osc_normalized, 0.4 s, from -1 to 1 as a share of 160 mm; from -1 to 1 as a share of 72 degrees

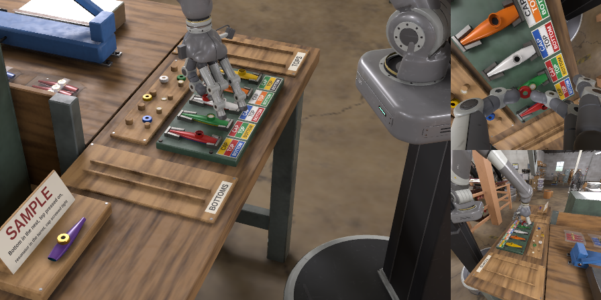R 494 -187 63, -7 14 -99, -42 89 16, 18, tips 0 -23 157, 30 99 174, 0 18 160, -30 95 176. Base. Camera 790 1213 976, -19 -78 -60, -97 23 1

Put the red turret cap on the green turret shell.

[-0.011, 0.149, 0.000, -0.004, 0.003, 0.103, 0.96, 0.000, 0.000, 0.000, 0.000, -0.012, 0.006, 0.000, 0.000, 0.000, 0.000, 0.000, 0.000, 0.000, 0.000, 0.000]
